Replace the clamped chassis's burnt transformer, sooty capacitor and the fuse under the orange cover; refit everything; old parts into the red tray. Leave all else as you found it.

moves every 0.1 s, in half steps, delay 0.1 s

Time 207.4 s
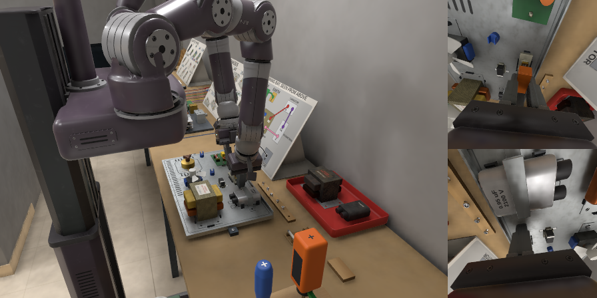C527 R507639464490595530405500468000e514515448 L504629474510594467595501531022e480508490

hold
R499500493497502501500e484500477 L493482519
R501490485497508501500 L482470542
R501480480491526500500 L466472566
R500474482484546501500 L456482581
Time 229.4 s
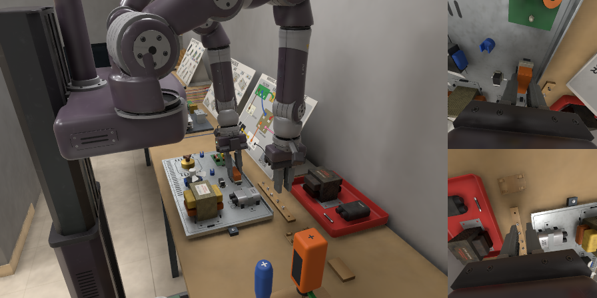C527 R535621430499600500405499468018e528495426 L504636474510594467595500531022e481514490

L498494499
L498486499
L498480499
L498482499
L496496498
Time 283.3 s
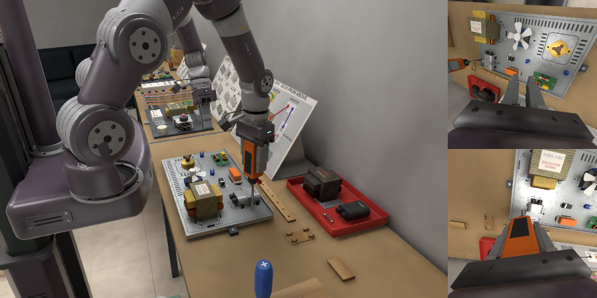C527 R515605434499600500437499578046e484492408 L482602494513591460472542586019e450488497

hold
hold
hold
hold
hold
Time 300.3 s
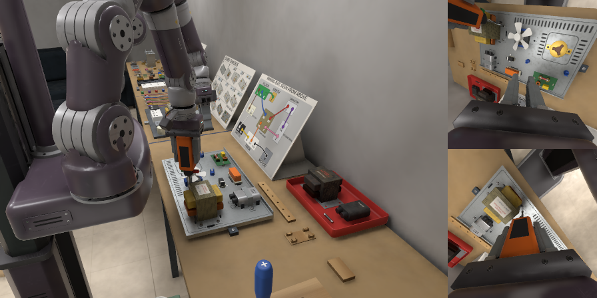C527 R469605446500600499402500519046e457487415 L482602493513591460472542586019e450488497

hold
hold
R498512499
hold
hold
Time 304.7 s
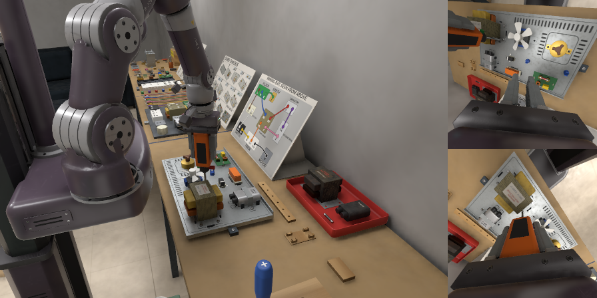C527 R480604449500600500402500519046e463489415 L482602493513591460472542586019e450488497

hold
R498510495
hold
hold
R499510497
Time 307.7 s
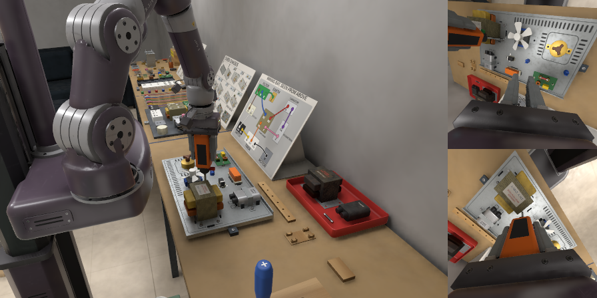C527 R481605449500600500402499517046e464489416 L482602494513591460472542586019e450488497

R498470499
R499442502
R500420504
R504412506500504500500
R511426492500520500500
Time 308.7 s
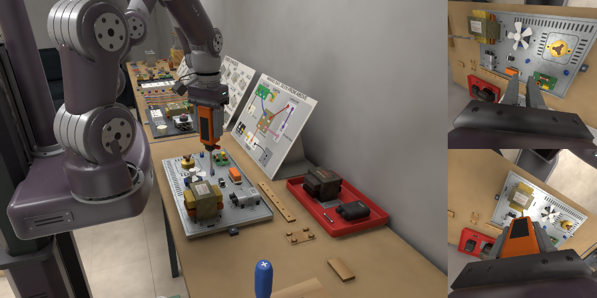C527 R487583440499600501420499561046e458478399 L482602494513591460472542586019e450488497

R530496434498574499500
R530498434498574499500
R529498436499574497500
R529496436499574497500
R530496434498574499500
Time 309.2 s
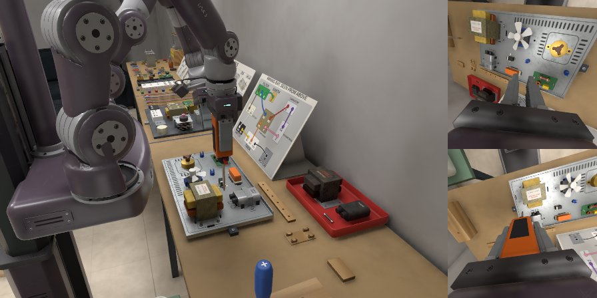C527 R495583422500600501479499598046e459476390 L482602493513591460472542586019e450488497

R531496435498574499500
R530498434498574499500
R530498434498574499500
R530498434498574499500
R529496436498574499500
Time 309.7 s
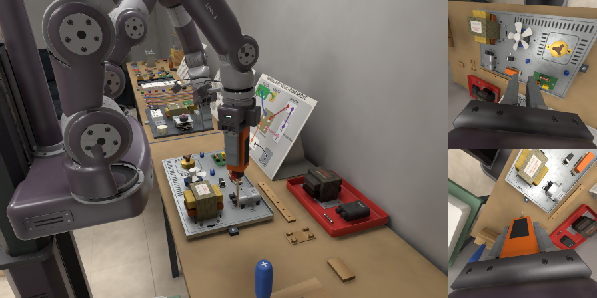C527 R504583404499600501548500588046e461476384 L482602493513591460472542586019e450488497

R530496434498574499500
R531496435498574499500
R531498435496574498500
R529498436496574498500
R529496436498574499500
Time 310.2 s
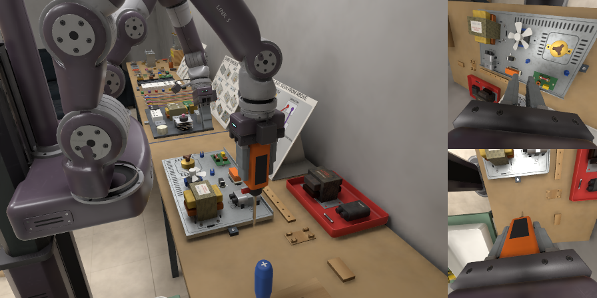C527 R513583387499600500594500534046e465476378 L482602493513591460472542586019e450488497

R531496435498574499500
R531498435498574499500
R531496435496574498500
R529496436496574498500
R529496436498574499500
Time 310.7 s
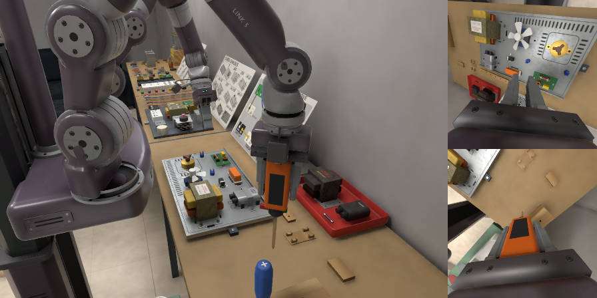C527 R521583369499600500594501465046e471478373 L482602493513591460472542586019e450488497

R530498434498574499500
R530498437498574499500
R528502442498568499500
R523508449498558499500
R517516464497542496500
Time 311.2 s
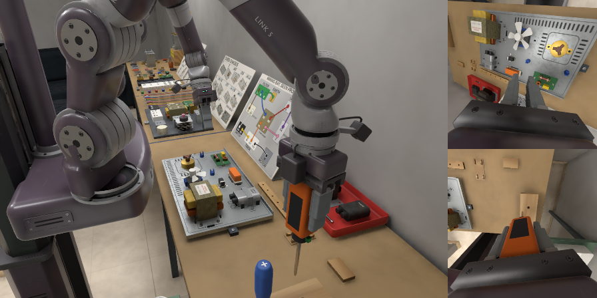C527 R529584353499600501551501414046e478481365 L482602493513591460472542586019e450488497

R510522478497526496500
R503516490498512499500
hold
hold
hold
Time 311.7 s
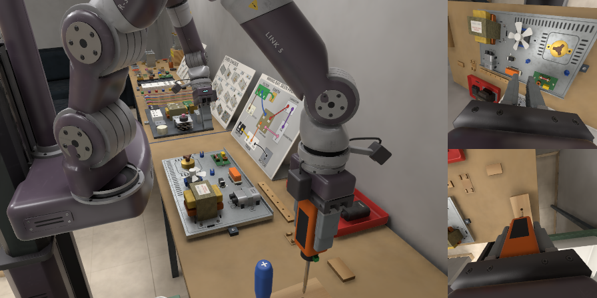C527 R532588348500600500535500406046e482484362 L482602493513591460472542586019e450488497

hold
hold
R499496502
hold
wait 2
R497514501
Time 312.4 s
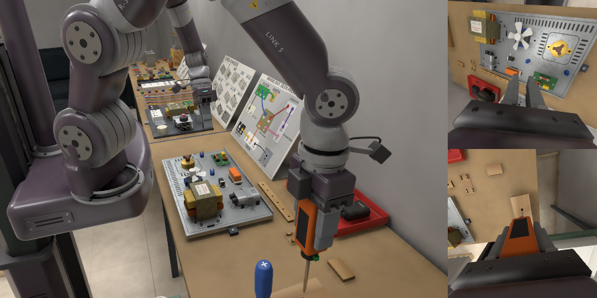C527 R532588349500600500535500406046e482484362 L482602493513591460472542586019e450488497

R498528504
R501526503
R500518500
R497528501
R496540500
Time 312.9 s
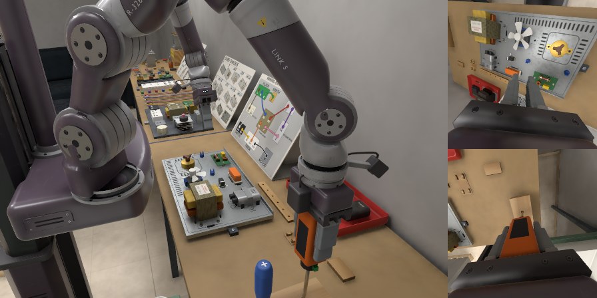C527 R532595349500600500535500406046e486487362 L482602493513591460472542586019e450488497

R497542501
R497538501
R497528501
R497518501
R497516501
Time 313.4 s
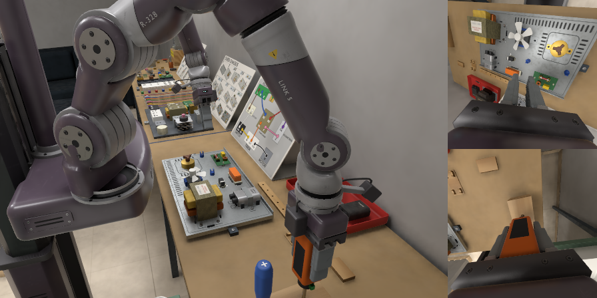C527 R532606349500600499535500406046e491493360 L482602493513591460472542586019e450488497

R497516501
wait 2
R497496501
hold
R497498501500500500534 L497498501500500500540
L497498501500500500540
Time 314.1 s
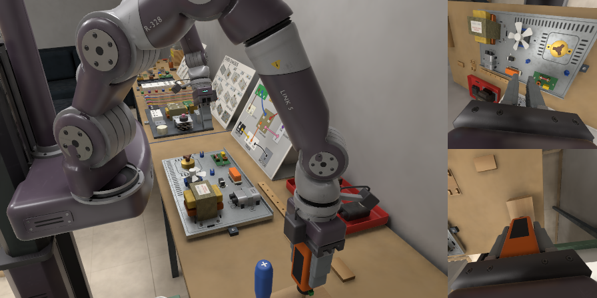C527 R532609349500600499535499406046e493495360 L482602493513591460472542586019e450488497

L498498499500500500540
L498500499500500500536
R498498499
hold
R498494499
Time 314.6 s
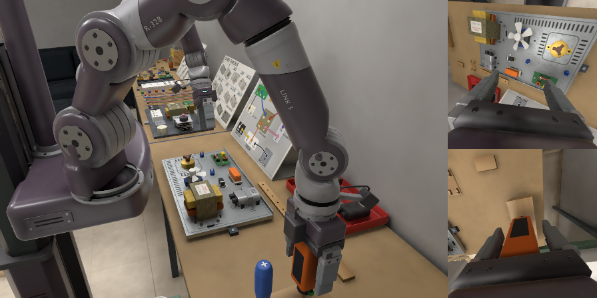C527 R532609349500600499535499406080e493495360 L482602493513591460472542586094e450488497

R498474499
R497450501
R497426501
R498408499
R498402499
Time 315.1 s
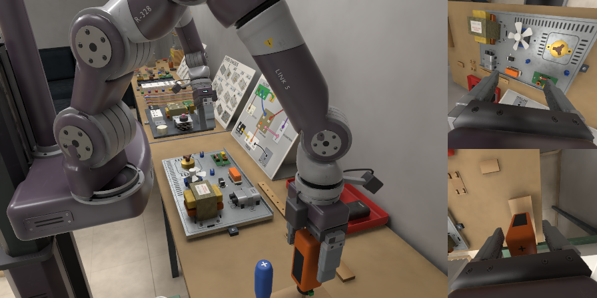C527 R532599349500600499535499406080e488489361 L482602493513591460472542586094e450488497

R498404499502500501514
R498418499
R498438499
R499466502
hold
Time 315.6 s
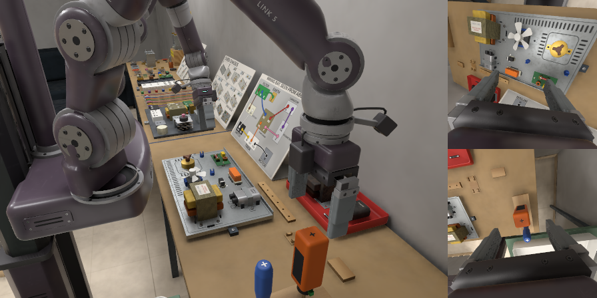C527 R532576349500600500535500406094e476480364 L482602493513591460472542586094e450488497

R498500499
hold
hold
hold
hold
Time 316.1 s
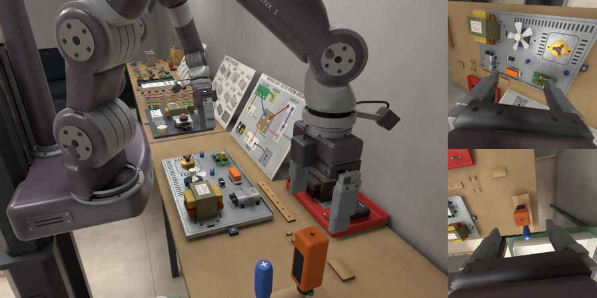C527 R532575349500600500535500406094e476480364 L482602493513591460472542586094e450488497

hold
L497498501
hold
hold
hold
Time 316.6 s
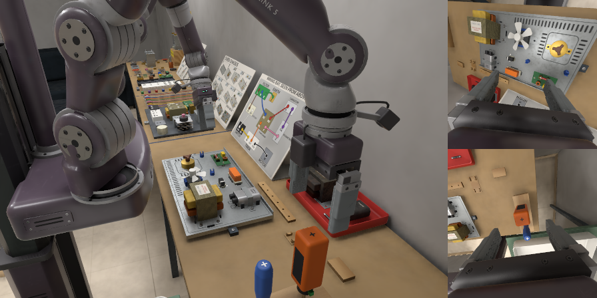C527 R532575349500600500535500406094e476480364 L482602493513591460472542586094e450488497

done
